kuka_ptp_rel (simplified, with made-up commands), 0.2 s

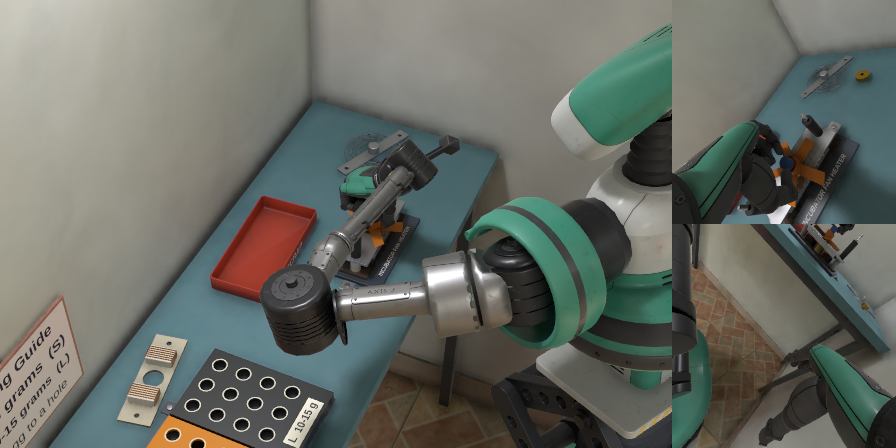R joints -41 43 3 136 43 -45 -24, 262 -200 693, 0 0 -100, 71 71 0, 96, tips 15 -12 123, 21 106 124, 4 106 125, -12 107 122, -28 104 102. L joints 75 57 -77 129 40 -83 76, 471 146 875, -1 0 -100, -100 -9 0, 12, tips 17 -28 106, 17 -66 107, 6 -44 74, -10 -40 66, -22 -39 60. Torso joints 215. Base. Camera -554 938 2123, 59 -41 -70, -57 -82 0

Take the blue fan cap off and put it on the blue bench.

L: PTP_REL {A1 -0.72, A2 0.07, A3 -0.53, A4 0.10, A5 -1.68, A6 0.56, A7 0.54}
L: GRIP(12.2)
